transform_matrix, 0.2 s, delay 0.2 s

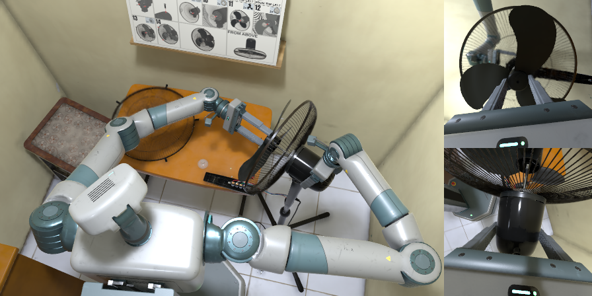R 380 -478 983, 12 16 -98, 82 -57 1, 108. L 495 -311 990, -56 -83 -2, -24 18 -95, 58. Base. Camera -163 -246 2259, 43 6 -90, 8 -100 -3
right matrix: 0.556 0.823 0.118 0.380 0.807 -0.568 0.161 -0.478 0.199 0.006 -0.980 0.983; gripper: 0.108
left matrix: -0.792 -0.238 -0.562 0.495 0.531 0.185 -0.827 -0.311 0.301 -0.953 -0.020 0.990; gripper: 0.058
base: 0.000 0.000 0.000

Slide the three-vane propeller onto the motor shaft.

right matrix: 0.552 0.826 0.116 0.379 0.810 -0.564 0.160 -0.477 0.198 0.005 -0.980 0.983; gripper: 0.098
left matrix: -0.792 -0.239 -0.562 0.493 0.532 0.183 -0.827 -0.313 0.301 -0.954 -0.018 0.991; gripper: 0.048
